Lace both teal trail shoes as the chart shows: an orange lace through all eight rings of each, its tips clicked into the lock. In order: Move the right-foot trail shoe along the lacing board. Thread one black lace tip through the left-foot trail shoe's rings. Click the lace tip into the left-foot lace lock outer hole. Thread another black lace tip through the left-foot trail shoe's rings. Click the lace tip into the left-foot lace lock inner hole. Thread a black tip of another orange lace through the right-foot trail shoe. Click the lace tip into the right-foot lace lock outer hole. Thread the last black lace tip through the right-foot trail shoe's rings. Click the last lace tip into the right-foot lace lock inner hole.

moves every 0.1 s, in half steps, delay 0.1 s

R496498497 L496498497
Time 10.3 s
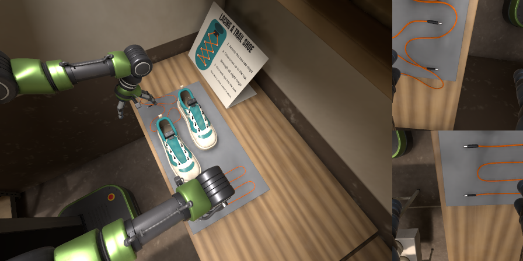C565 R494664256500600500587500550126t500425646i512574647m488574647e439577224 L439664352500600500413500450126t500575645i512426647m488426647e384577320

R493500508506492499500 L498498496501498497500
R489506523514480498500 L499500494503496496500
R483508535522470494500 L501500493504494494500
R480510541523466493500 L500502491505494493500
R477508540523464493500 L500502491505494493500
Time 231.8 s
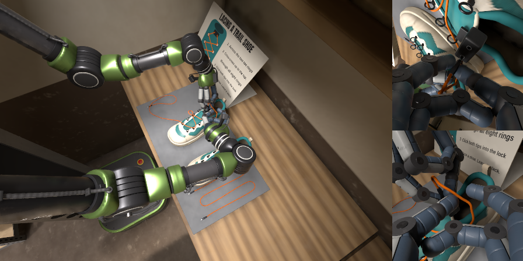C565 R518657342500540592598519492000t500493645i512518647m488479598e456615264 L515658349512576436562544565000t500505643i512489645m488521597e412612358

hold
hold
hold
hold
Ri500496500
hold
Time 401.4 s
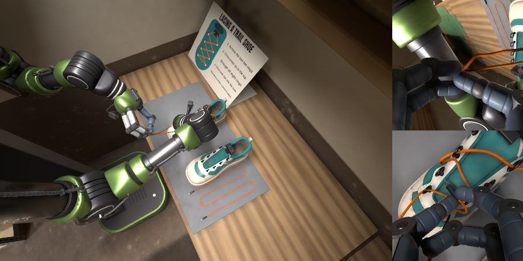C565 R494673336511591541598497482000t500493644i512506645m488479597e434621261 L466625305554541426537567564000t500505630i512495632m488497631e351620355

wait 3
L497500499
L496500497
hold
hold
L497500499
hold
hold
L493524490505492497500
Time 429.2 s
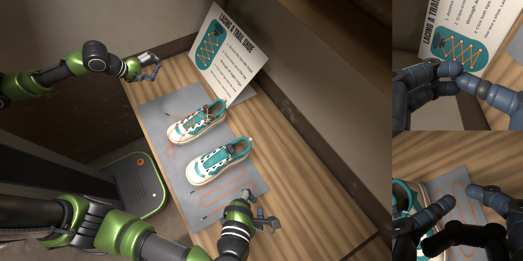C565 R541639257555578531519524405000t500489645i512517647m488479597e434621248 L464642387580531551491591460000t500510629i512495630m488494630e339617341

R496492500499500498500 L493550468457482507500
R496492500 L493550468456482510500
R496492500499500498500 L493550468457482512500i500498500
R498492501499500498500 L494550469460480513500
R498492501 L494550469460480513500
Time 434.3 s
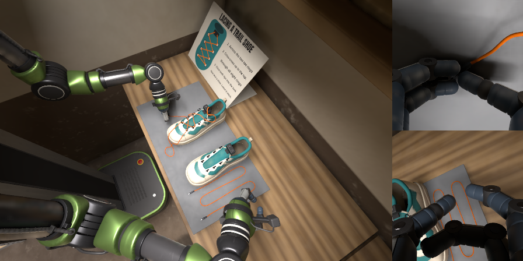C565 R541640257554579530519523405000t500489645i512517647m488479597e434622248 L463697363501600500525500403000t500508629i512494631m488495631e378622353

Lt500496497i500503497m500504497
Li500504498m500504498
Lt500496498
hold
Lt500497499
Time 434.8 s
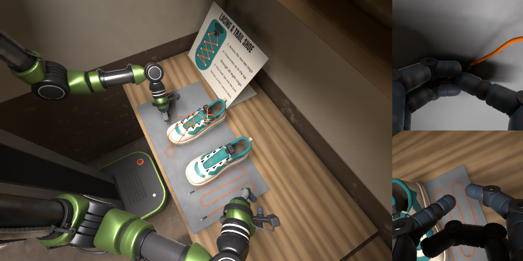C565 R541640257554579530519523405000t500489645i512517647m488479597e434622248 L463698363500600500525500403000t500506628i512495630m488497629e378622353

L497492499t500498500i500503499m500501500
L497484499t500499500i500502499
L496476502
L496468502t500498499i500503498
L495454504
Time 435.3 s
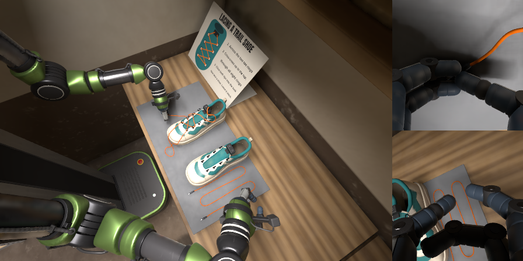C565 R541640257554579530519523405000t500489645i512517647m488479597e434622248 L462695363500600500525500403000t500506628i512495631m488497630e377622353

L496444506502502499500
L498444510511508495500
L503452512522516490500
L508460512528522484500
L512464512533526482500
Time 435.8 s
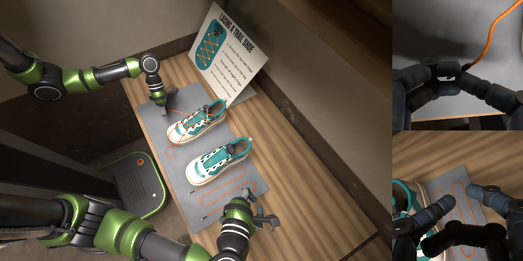C565 R541640257554579530519523405000t500489645i512517647m488479597e434622248 L462685365503600505521504402000t500506628i512495631m488497630e375622352

L513466514534526484500
L514464515536526483500
L515462517535526485500
L515462517535526485500
L515462517536528487500
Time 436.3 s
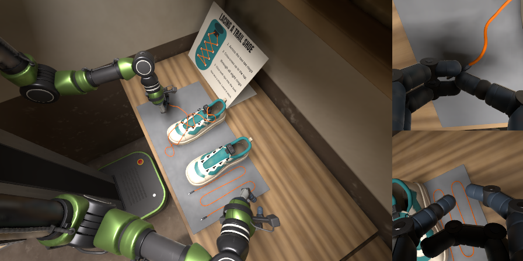C565 R541640257554579530519523405000t500489645i512517647m488479597e434622248 L466677369520593530503530405000t500506628i512495631m488497630e370622350

L517460516536528487500
L518460518537528489500
L518458518537526489500
L518460518538526491500
L518458518538526491500
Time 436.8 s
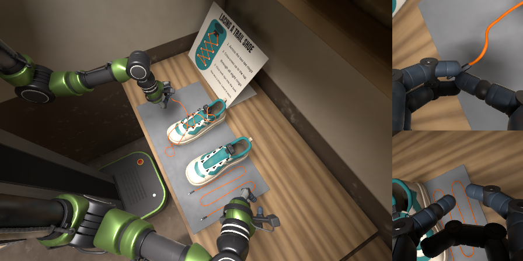C565 R541640257554579530519523405000t500489645i512517647m488479597e434622248 L470669373534582546489552415000t500506628i512495631m488497630e368622350

L518458518539526493500
L518456518539526494500
L515456522540524496500
L511458523538522495500
L501460530527516496500
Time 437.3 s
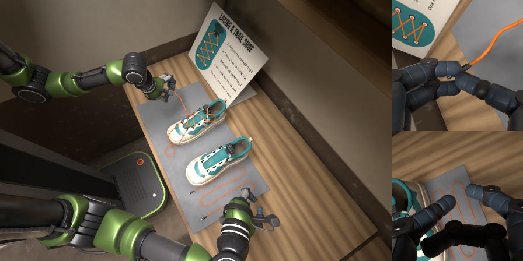C565 R541640257554579530519523405000t500489645i512517647m488479597e434622248 L475660377548565559478574437000t500506628i512495631m488497630e367622350

L493462537
L485464543
L481466544
L477468544
L477470544
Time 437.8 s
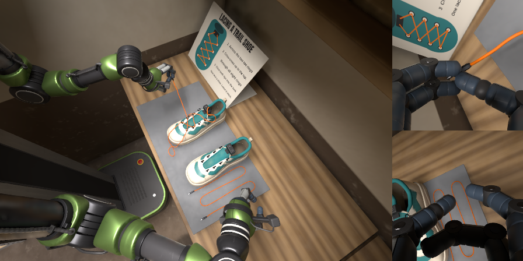C565 R541640257554578530519523405000t500489645i512517647m488479597e434622248 L474651386554557562475581447000t500506628i512495631m488497630e364622349

L477468544
L480468545
L480468545
L480468545
L478468546
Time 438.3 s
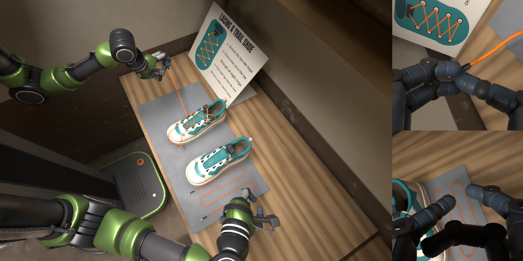C565 R541640257554578530519523405000t500489645i512517647m488479597e434622248 L470645394554557562475581447000t500506628i512495631m488497630e364622349

L477468544
L477468544
L478470542
L485478529
L490490516
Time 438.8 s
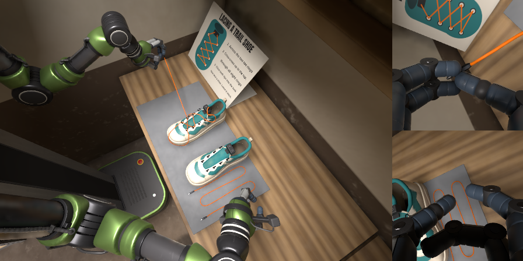C565 R541640257554578530519523405000t500489645i512517647m488479597e434622248 L466639404554557562475581447000t500506628i512495631m488497630e365622348

hold
hold
hold
hold
hold
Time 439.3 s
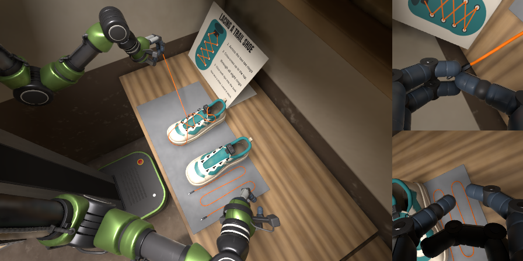C565 R541640257554578530519523405000t500489645i512517647m488479597e434622248 L465637406553557563475581447000t500506628i512495631m488497630e365622348

L495492509
L491486518
L488482526
L486482527
L486482527
L486480527
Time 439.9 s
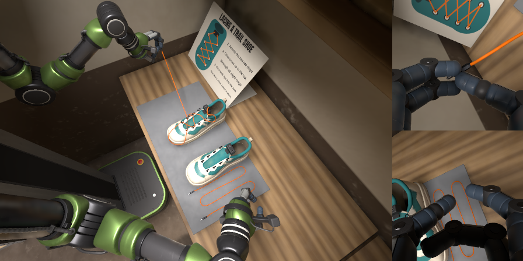C565 R541640257554579530519523405000t500489645i512517647m488479597e434622248 L463635410553557562475581447000t500506628i512495631m488497630e367622349

hold
L494492510
hold
hold
hold
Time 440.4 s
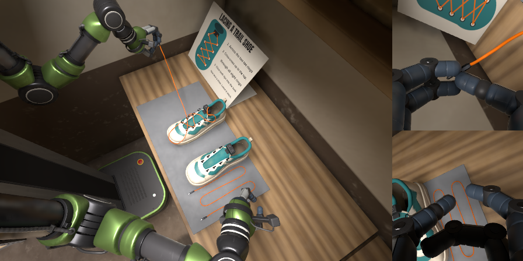C565 R541640257554579530519523405000t500489645i512517647m488479597e434622248 L462633413553557563475581447000t500506628i512495631m488497630e368622349

L490482503507496501500
L481466507514494502500
L476454509519492502500
L474452510521492501500
L474452510521490501500
L475450512521490501500
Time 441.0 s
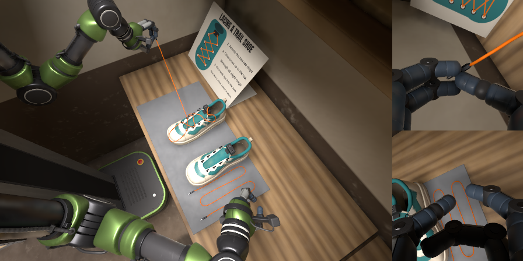C565 R541640257554579530519523405000t500489645i512517647m488479597e434622248 L459626414550551569476585454000t500506628i512495631m488497630e367622349

L475452512519490502500
L475450512519490502500
L474452510518488500500
L474450510520488499500
L474452510520488499500
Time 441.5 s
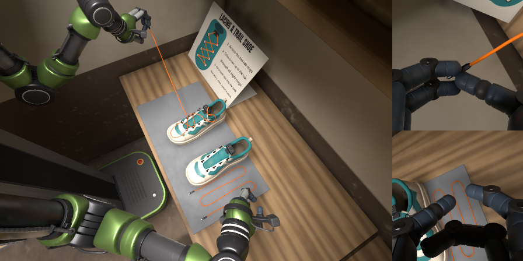C565 R541640257554579530519523405000t500489645i512517647m488479597e434622248 L454616417544541580478591465000t500506628i512495631m488497630e366622349

L474454510518488500500
L481468507
L489482505506494499500
hold
hold
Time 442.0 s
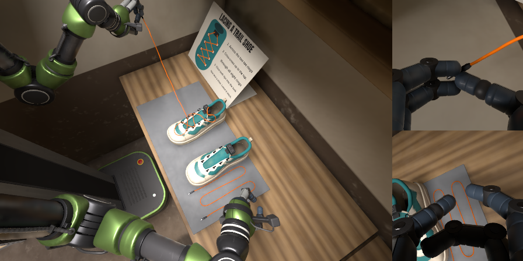C565 R541640257554578530519523405000t500489645i512517647m488479597e434622248 L449607419538533587480594473000t500506628i512495631m488497630e366622349

hold
Rt500503500 L497500499
hold
hold
hold
hold
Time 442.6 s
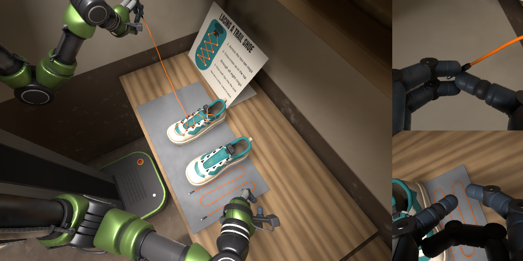C565 R541640257554579530519523405000t500492645i512517647m488479597e434622248 L449607419538532587481594473000t500506628i512495631m488497630e366622349

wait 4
L512476465512504497500
L528454429522506494500
L540436399531508492500
L542432393532508489500
R497498499 L544434392532508484500
L545436394532508483500
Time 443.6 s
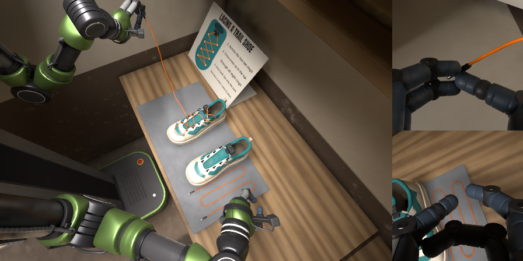C565 R541640257554579530519523405000t500492645i512517647m488479597e434622248 L456597403543515589484598491000t500506628i512495631m488497630e366622350

L547440395524516482500
L549442394516526483500
L552448395509534487500
L555450393506538490500
L557456393505538491500
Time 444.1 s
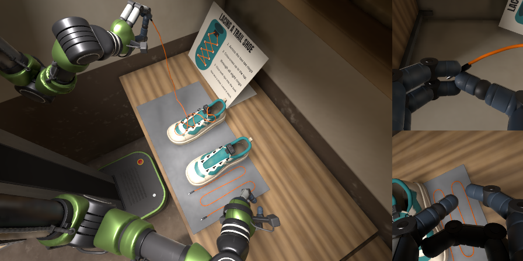C565 R541640257554579530519523405000t500492645i512517647m488479597e434622248 L468584380557497582496600506000t500506628i512495631m488497630e372622350

L556460391505540493500
L554470387506540495500
L551476384509540496500
L547486382509542496500
L545492381510542497500
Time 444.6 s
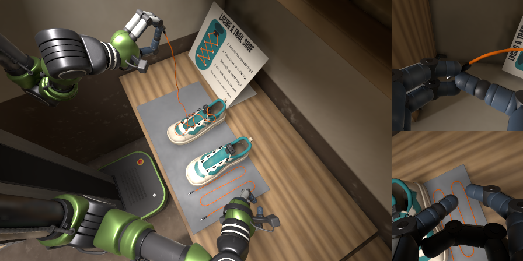C565 R541640257554579530519523405000t500492645i512517647m488479597e434622248 L480577358575491565502599510000t500506628i512495631m488497630e378622347

L542500380511540499500
L541504378511540499500
L539514379509540496500
L537524382506540495500
L533536384502542490500
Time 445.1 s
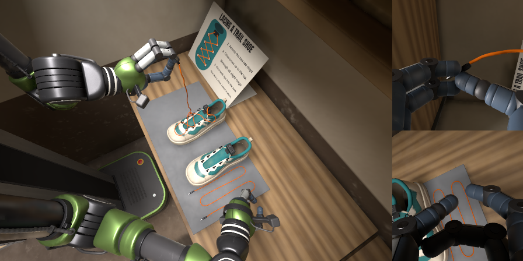C565 R541640257554579530519523405000t500492645i512517647m488479597e434622248 L491578329592486537509598517000t500506628i512495631m488497630e381621343

L530544388497544488500
L529556389492544488500
L527562394491542491500
L522570412489542496500
L517572434490542503500
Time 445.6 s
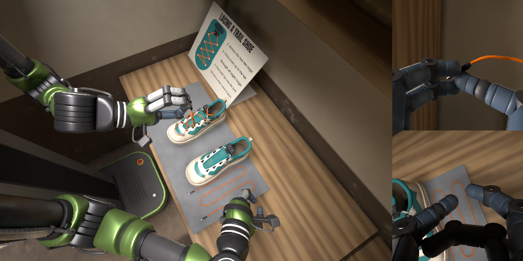C565 R541639257554579530519523405000t500492645i512517647m488479597e434622248 L498587306597480512519598510000t500506628i512495631m488497630e379622343

L512572461491542509500
L508570480492542515500
L506574495490544516500
L503582501488544517500
L501592506485542514500
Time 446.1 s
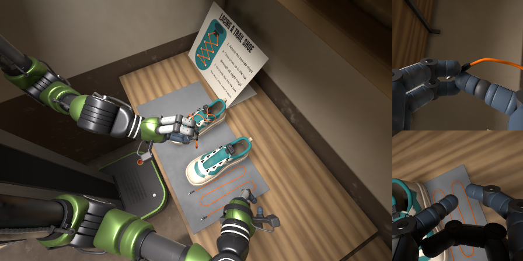C565 R541639257554578530519523405000t500492645i512517647m488479597e434622248 L501604295597486480513599497000t500506628i512495631m488497630e374622348

R494500505500498500500 L500598509480540514500
R475510532501488497500 L500604513475536512500
R453522565503476496500 L499608516469532508500
R435530591504466494500 L495612522465524506500
R429532601504462494500 L493612528461516503500
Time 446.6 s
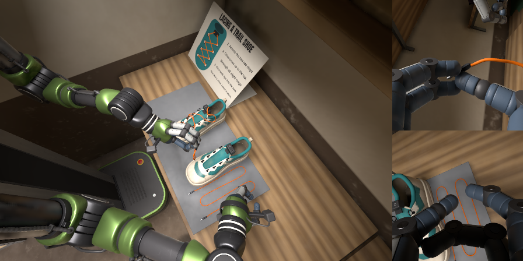C565 R536642263553578535527524407000t500492645i512517647m488479597e429622250 L502626296589489456501597478000t500506628i512495631m488497630e369622350

R429534601505462496500 L492610530461506503500
R430534598506460495500 L492608535461498501500
R430534598507460497500 L497604539462488500500
R430534598509458496500 L503600547466478499500
R431534597510458497500 L514586557472470498500
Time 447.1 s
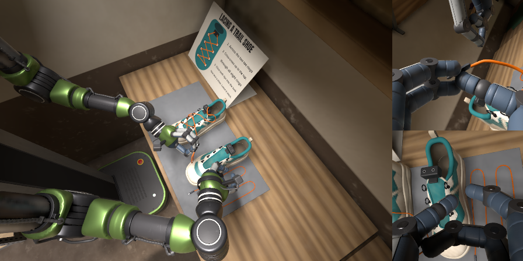C565 R523649283545574550550525417000t500492645i512517647m488479597e422622252 L501647303588478458499589453000t500506628i512495631m488497630e370622350

R433534597510456497500 L521572567477464498500
R438532597510458497500 L528550577484460499500
R444532591511458499500 L528536582488458499500
R459526575509466500500 L521520576491460500500
R475518559507474501500 L512508565494466501500
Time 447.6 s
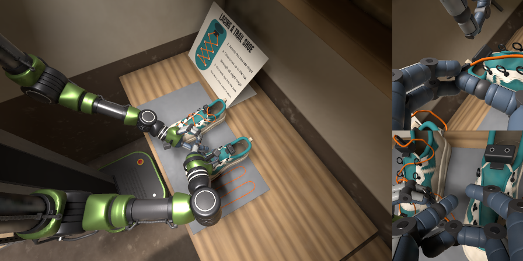C565 R509656304528570566573528438000t500492645i512517647m488479597e420622252 L506662318595472485515580441000t500506628i512495631m488497630e376622349

R489512545506480499500 L501498557496470500500
R493510541504482500500 L493492550496474500500
R497508539504482500500 L492492535497482499500
R498508537504484500500
R500506527
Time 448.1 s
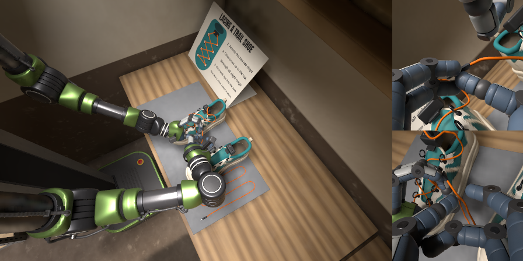C565 R505660316515567573583531454000t500492645i512517647m488479597e427622253 L507662331596472508528577443000t500506628i512495631m488497630e375622349

R498502514
R497498504500498500500
hold
R497498499
hold
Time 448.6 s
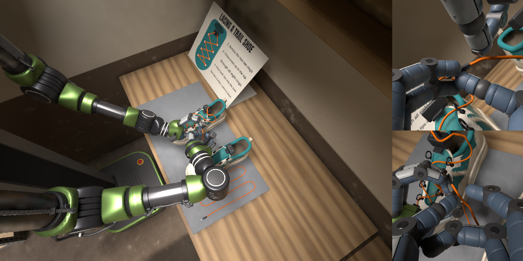C565 R505660319513566574585531457000t500492645i512517647m488479597e428622254 L507662331595471508528577443000t500506628i512495631m488497630e375622349

hold
R500500500
hold
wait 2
R498498510502502513500
R496500520501506524500
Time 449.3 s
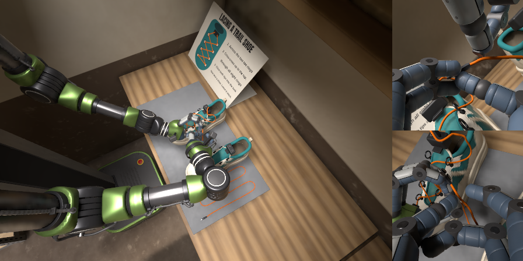C565 R506660319513566574585532457000t500492645i512517647m488479597e429622254 L507662331595471508528577443000t500506628i512495631m488497630e375622349

R495500527500508533500
R495502527500508533500
R496506520501504524500
R497510512
R500510504
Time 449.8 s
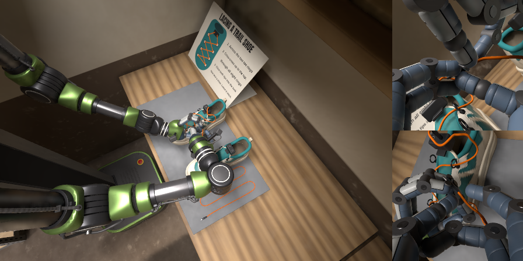C565 R505661323502567574574548454000t500492645i512517647m488479597e434622255 L507662331595471508528577443000t500506628i512495631m488497630e375622349

R503506501
hold
hold
hold
Ri500497501
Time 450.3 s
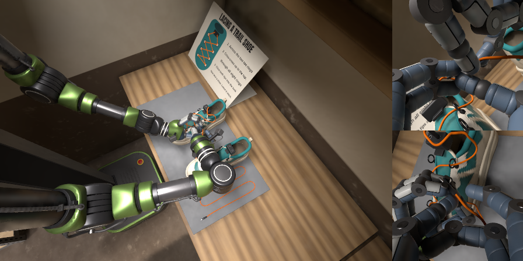C565 R506662324501567574574549454000t500492645i512517647m488479597e434621255 L507662331595471508528577443000t500506628i512495631m488497630e375622349

R498500501i500496500
Ri500495499
Ri500494498
Ri500495499
Ri500495499
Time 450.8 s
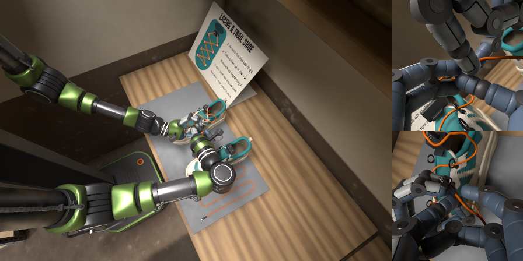C565 R506662324501567574574549454000t500492645i512512646m488479597e434621255 L507662331595471508528577443000t500506628i512495631m488497630e375622349

Ri500495499
Ri500495499
Ri500496499
hold
hold
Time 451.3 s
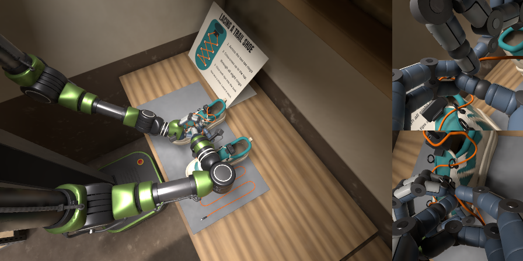C565 R506662324501567574574549454000t500492645i512506645m488479597e434621255 L507662331595471508528577443000t500506628i512495631m488497630e375622349

Lt500499500i500502499m500500499
Lt500504500i500497499m500495500
Lt500509501i500492500m500490501
Lt500510501i500491500m500489501
Lt500509501
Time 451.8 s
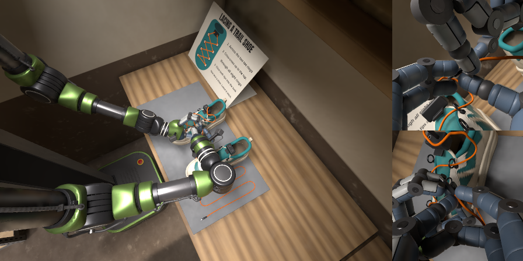C565 R506662324502567574574549454000t500492645i512506645m488479597e434621255 L507662331595471508528577443007t500513629i512489631m488489630e375622349

Rt500501499 Li500496500
R498498501 Lt500501500
hold
hold
Lt500499500
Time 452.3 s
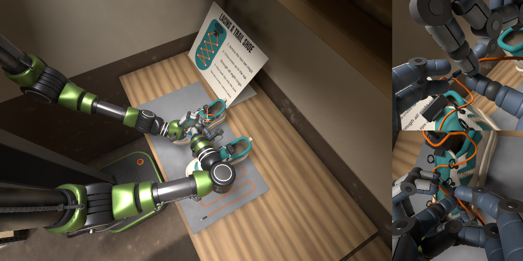C565 R506662324501567574574549454000t500492645i512506645m488479597e434621255 L507662331595471508528577443015t500517629i512485631m488485631e375622349

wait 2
L494500501
L488500503
L483502506
L479502508
L478502510
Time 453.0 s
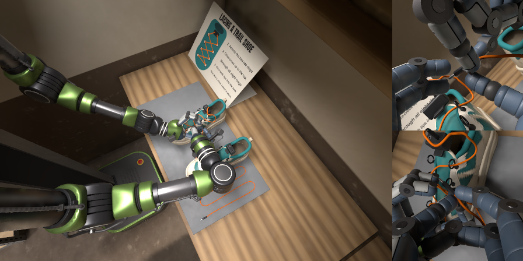C565 R506662324502567574574549454000t500492645i512506645m488479597e434621255 L506663332596472508528577443014t500516629i512485631m488485631e373622350

L477500513
L482500513
hold
hold
hold
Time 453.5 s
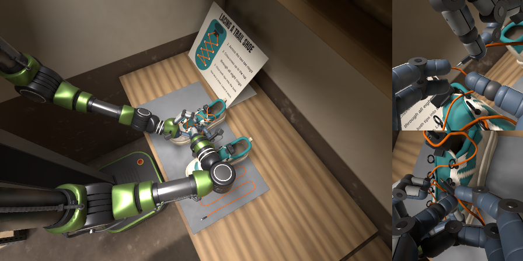C565 R506662324502567574574549454000t500492645i512506645m488479597e434621255 L502663334596472508528578443014t500516629i512485631m488485631e370622350

hold
hold
R498502501501498497500 L495498507487508500500
R498506501501498493500 L491500513474516501500
R499508503502496490500 L487502519465522506500
R497510504503494488500 L485502520465524510500
